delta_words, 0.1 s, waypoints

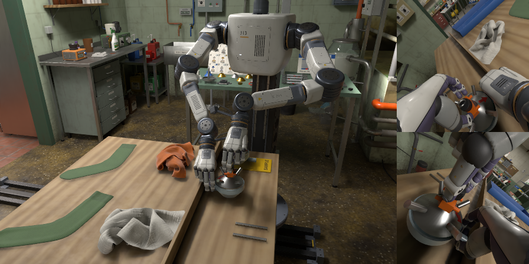R 34 639 929, 2 98 -18, -14 -18 -97, 13, tips 16 32 124, 24 60 125, 6 60 124, -11 43 56, -22 42 51. L 103 543 919, -1 100 1, 32 -1 95, 39, tips 15 -20 124, 24 -74 125, 7 -74 125, -10 -40 66, -22 -39 59. Base. Camera 662, -1 41 91, 100 2 0

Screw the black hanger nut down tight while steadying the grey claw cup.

R right 0 tipaway 0 close 12t502518495i498491497m499494498r500500500l501499500 L right 1 near 1 ccw 50 tipright 1 open 1t500501500i500500500m500500500r500500500l501500500 B500500500
